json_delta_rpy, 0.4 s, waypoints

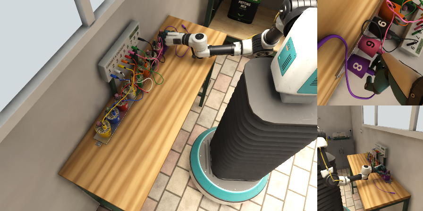R 493 -456 86, 47 -85 -22, 87 49 -3, 13, tips 15 27 107, 17 67 108, 7 43 68, -10 41 59, -22 41 54. Base. Camera 469 579 1064, 3 -51 -86, -100 -5 -1

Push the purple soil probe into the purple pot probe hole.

{"arm": {"position": {"x": -9.7, "y": 13.1, "z": 32.3}, "rotation": {"roll": 0.6, "pitch": -1.0, "yaw": -0.9}, "grip": 0.11, "thumb": {"thumb_x": 0.9, "thumb_y": 1.3, "thumb_z": 0.3}, "index": {"index_x": -0.3, "index_y": -0.7, "index_z": -0.3}, "middle": {"middle_x": 0.0, "middle_y": 0.0, "middle_z": 5.0}, "ring": {"ring_x": 0.0, "ring_y": -0.3, "ring_z": 4.2}, "little": {"little_x": 1.0, "little_y": -2.0, "little_z": 4.0}}, "base": {"forward": -0.1, "left": 0.2, "turn_left": 0.0}}
